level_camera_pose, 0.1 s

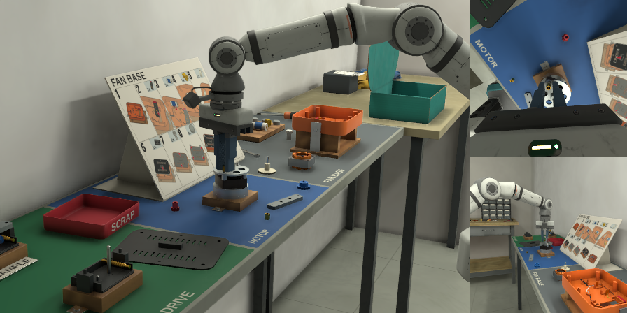R -11 406 1433, 1 100 0, -71 1 70, 16. Camera 498, 1 26 97, 100 -2 0
R497602608501600500429501570016

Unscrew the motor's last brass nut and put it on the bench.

R497601608501600500428501569000
